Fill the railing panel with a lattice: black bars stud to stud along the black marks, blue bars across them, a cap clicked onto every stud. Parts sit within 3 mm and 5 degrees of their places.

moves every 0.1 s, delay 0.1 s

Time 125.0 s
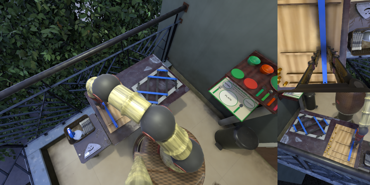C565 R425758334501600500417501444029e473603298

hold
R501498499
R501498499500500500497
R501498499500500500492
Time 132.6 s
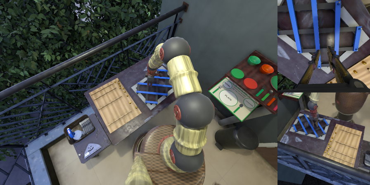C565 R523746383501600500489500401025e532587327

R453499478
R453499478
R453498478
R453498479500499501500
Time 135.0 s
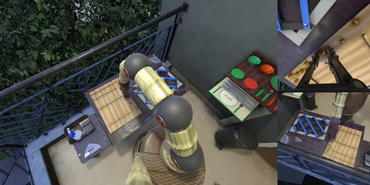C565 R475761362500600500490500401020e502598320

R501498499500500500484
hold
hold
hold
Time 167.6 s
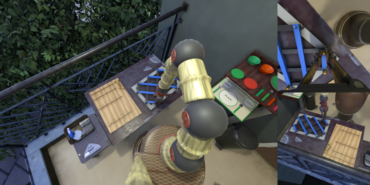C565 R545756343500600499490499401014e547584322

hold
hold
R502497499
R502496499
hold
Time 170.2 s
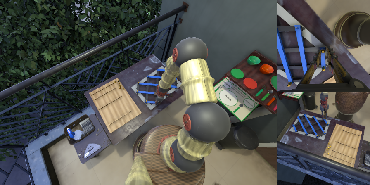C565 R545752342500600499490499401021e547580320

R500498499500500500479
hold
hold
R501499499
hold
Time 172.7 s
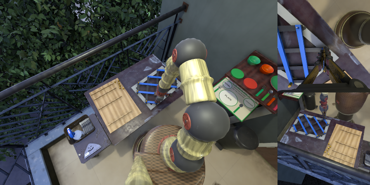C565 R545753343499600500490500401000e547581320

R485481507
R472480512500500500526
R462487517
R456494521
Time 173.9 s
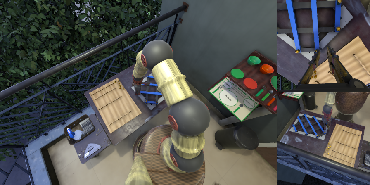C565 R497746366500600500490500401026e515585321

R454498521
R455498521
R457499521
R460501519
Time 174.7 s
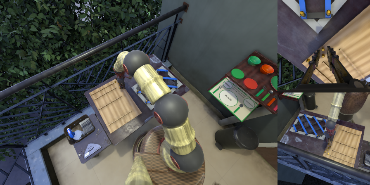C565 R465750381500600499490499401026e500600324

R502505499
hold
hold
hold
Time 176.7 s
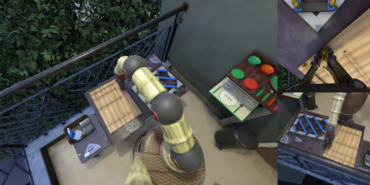C565 R465761382500600500491500400014e499608326

hold
hold
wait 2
R500497498
hold
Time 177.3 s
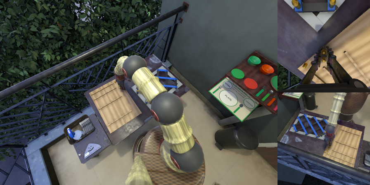C565 R465761382500600500491500400014e499608326

R501498499
hold
R501497499
R500491499
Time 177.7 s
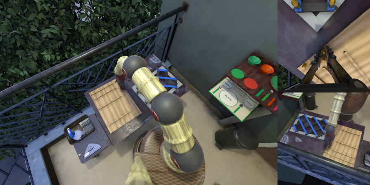C565 R465761382500600499491499400014e499608326

R501483500
R505470502
R512462505
R527469513
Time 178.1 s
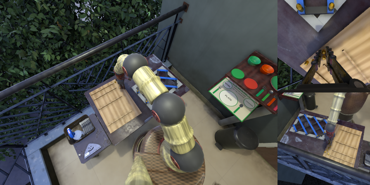C565 R466752382500600500491500400014e502599324

R541482521
R548493525
R548497526
R548499524
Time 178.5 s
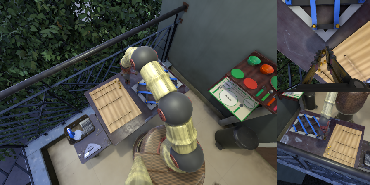C565 R483746392499600499491499400014e513597330

R548498524
R548497524
R549498525
R549498525
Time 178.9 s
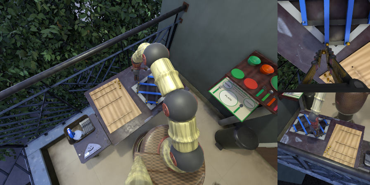C565 R503746402499600499491499400014e526599335

R548499524
R543500522
R538502519
R526506513
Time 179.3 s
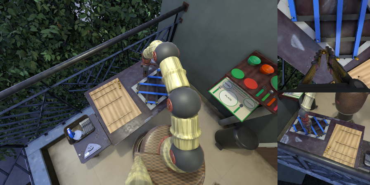C565 R523746413499600499491499400014e536603340

R515510507
R506510502
R502508500
R500503499
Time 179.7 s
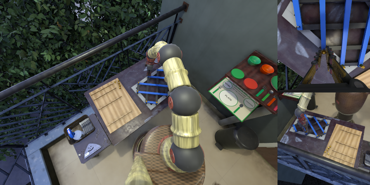C565 R528751416500600499491499400014e538608341

hold
hold
hold
R501501499
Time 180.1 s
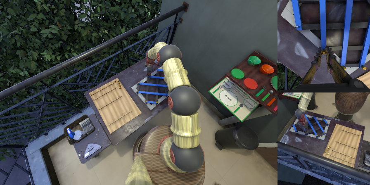C565 R528752416500600500491500400014e538608341

R501504499
R501505499
R501503499
hold
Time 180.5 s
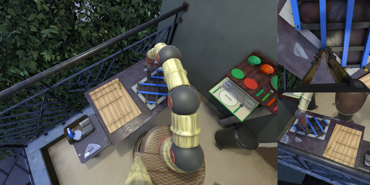C565 R528754416500600499491499400014e538610342

hold
hold
R500503499
R500507499
R500509498
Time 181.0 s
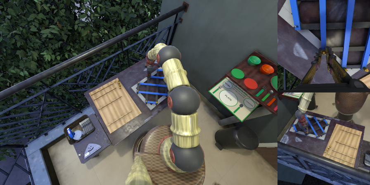C565 R528756416500600499491499400014e538611343

R500509498
R500509498
R500508498
R500504498
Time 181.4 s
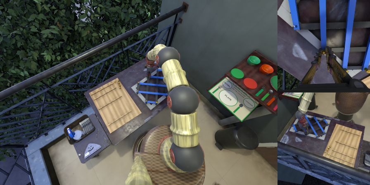C565 R528756417500600499491499400014e537613344

R500500498
R500498498
R500496498
hold
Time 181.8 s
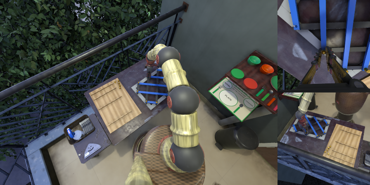C565 R528756416500600499491499400014e538611342

hold
hold
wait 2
R500496498500500500510
R500496498500500500508
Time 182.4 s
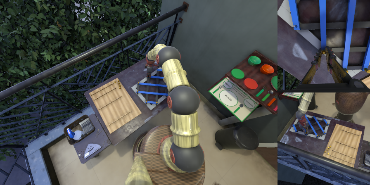C565 R528756415500600500491500400014e538611342

hold
hold
hold
hold
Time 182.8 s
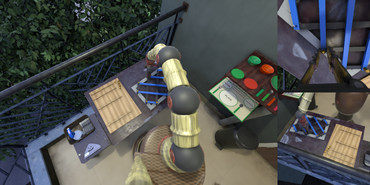C565 R528756416500600500491500400022e538611342

hold
hold
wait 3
R501492499
R498484498500501500500
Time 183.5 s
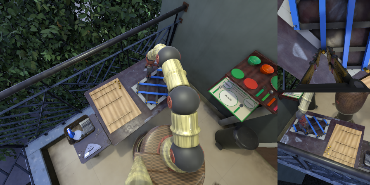C565 R528755415500600500491500400022e538610342

R488476494500504500500
R476473488500507500503
R464481482500510500500
R456491478500512500500
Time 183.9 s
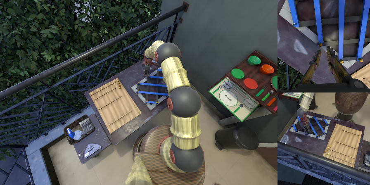C565 R518746412500600500481500402022e532601338

R452498476499513500500
R451498478500513501500
R452499477500513501500
R453498477500514501500
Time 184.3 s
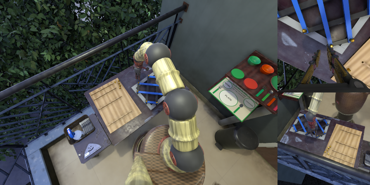C565 R498746402500600500462500408025e520599333

R453497477500514501500
R453498476499513500500
R452498476499513500500
R452498477500513501500
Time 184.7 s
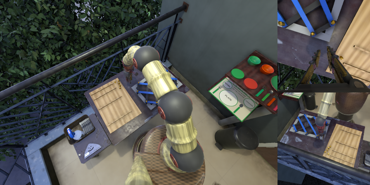C565 R477746392501600500444500417025e508599328

R454499478500513501500
R458501479500512501500
R467506484500509501500
R478511489500506501500
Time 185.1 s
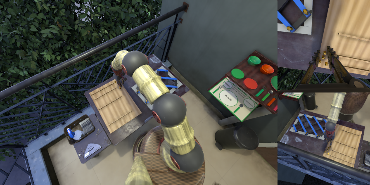C565 R459747384501600500430501428025e498601324

R491512494
R498510498
R501504500
hold
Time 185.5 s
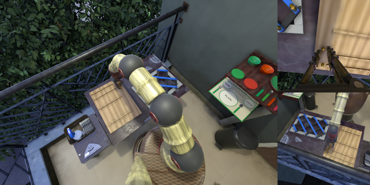C565 R456752383500600500429500430025e496605324

hold
R501498499
R501499499
R501504499
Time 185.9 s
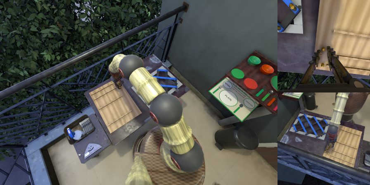C565 R456752383500600500429500430025e496605324

R502510499
R502516499
R501518499500501500490
R501512499
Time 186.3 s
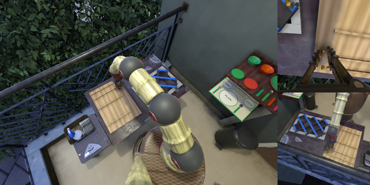C565 R456759383500600499428500430025e495610325

R501503499
R501498499
hold
hold
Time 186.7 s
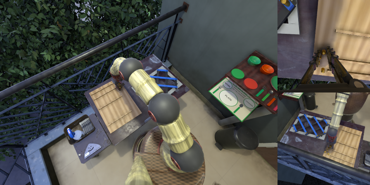C565 R457761383500600500428500431018e495611326

R500498499500500500482
hold
hold
hold
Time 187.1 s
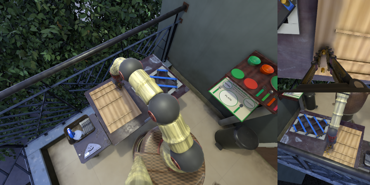C565 R456761383500600500428500431015e495611325

hold
hold
hold
hold
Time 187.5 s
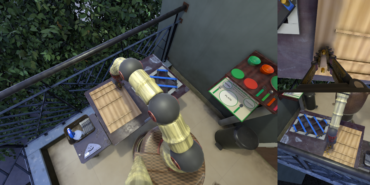C565 R456761383500600500428500431014e495611325

hold
hold
R501491500
R502482500
R506468503
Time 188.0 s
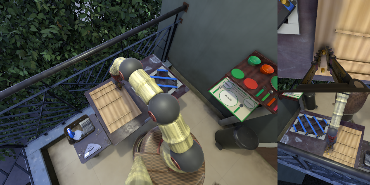C565 R457759383500600500428500431014e496608325

R514462506
R529469514
R543484521
R549495526
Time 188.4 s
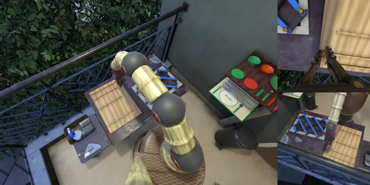C565 R465746388500600500428500431014e504599327

R549497527
R549498526
R549497525
R550498525
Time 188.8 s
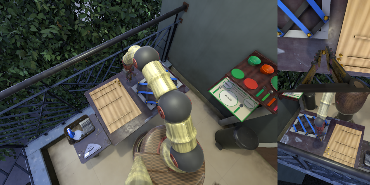C565 R486746399500600499428499431014e516600332

R550498526
R549498526
R549497526
R549499525
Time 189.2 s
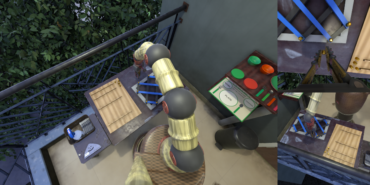C565 R507746411500600499428499431014e528603338

R549498527
R549498526
R550498525
R549497525
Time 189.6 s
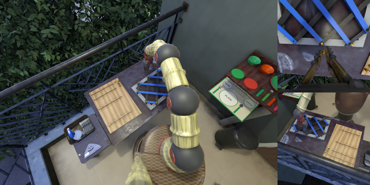C565 R528746422500600499428499431014e540609343

R549498525
R546499524
R541502521
R529506515
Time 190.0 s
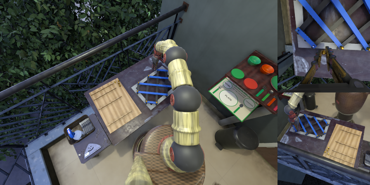C565 R548746433499600499428499431014e551618347

R516510508
R506510502
R502508499
R500503499
